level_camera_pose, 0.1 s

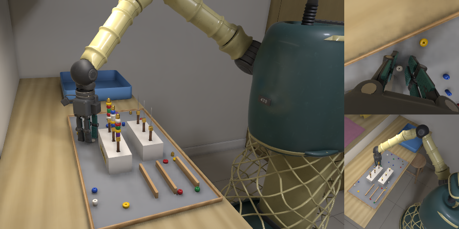R -277 467 900, 0 100 0, 28 0 96, 29. Camera 499, 2 38 93, 100 -6 0
R431617475500600500528500596029

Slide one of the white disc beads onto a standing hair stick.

R431618475500600500528500596029
